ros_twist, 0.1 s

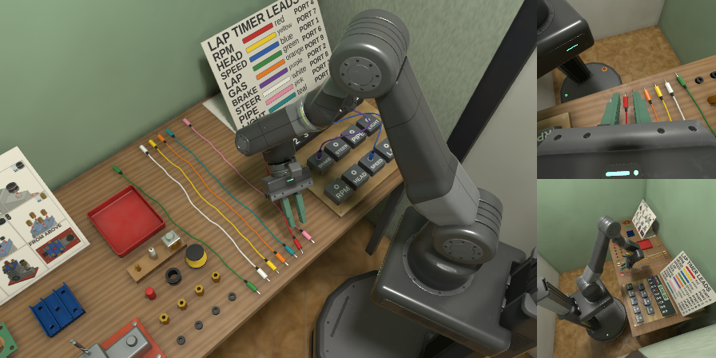R 397 66 105, -52 44 -73, 59 81 7, 20. Base. Camera 235 557 1042, 24 -50 -83, -89 -45 1

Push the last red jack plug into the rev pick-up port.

twist: {linear: {x: -0.002, y: -0.004, z: -0.149}, angular: {x: -0.01, y: 0.28, z: 0.01}}
gripper: {position: 0.020}
cmd_vel: {linear: {x: 0.000, y: 0.000}, angular: {z: 0.00}}
